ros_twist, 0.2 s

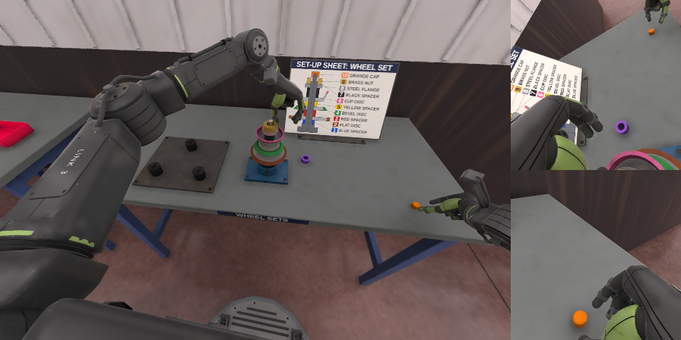R 482 -455 852, 39 30 -87, 59 -81 -1, 23, tips 15 20 124, 15 72 125, 6 44 75, -10 40 66, -21 39 59. L 614 4 1016, 0 1 -100, -39 92 1, 42, tips 8 -21 123, 24 -78 125, 6 -79 125, -10 -40 66, -22 -40 59. Base. Camera 103 11 1343, 66 11 -74, 17 -99 0

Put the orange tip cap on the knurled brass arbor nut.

right_twist: {linear: {x: -0.004, y: -0.002, z: 0.002}, angular: {x: 0.00, y: 0.00, z: 0.00}}
right_gripper: {position: 0.023}
right_thumb: {thumb_x: 0.000, thumb_y: 0.000, thumb_z: 0.000}
right_index: {index_x: 0.000, index_y: 0.000, index_z: 0.000}
right_middle: {middle_x: 0.000, middle_y: 0.000, middle_z: 0.000}
right_ring: {ring_x: 0.000, ring_y: 0.000, ring_z: 0.000}
right_little: {little_x: 0.000, little_y: 0.000, little_z: 0.000}
left_twist: {linear: {x: -0.099, y: -0.056, z: 0.002}, angular: {x: 0.00, y: 0.00, z: 0.00}}
left_gripper: {position: 0.041}
left_thumb: {thumb_x: 0.016, thumb_y: -0.001, thumb_z: 0.000}
left_index: {index_x: 0.000, index_y: 0.000, index_z: 0.000}
left_middle: {middle_x: 0.000, middle_y: 0.000, middle_z: 0.000}
left_ring: {ring_x: 0.000, ring_y: 0.000, ring_z: 0.000}
left_little: {little_x: 0.000, little_y: 0.000, little_z: 0.000}
cmd_vel: {linear: {x: 0.000, y: 0.000}, angular: {z: 0.00}}
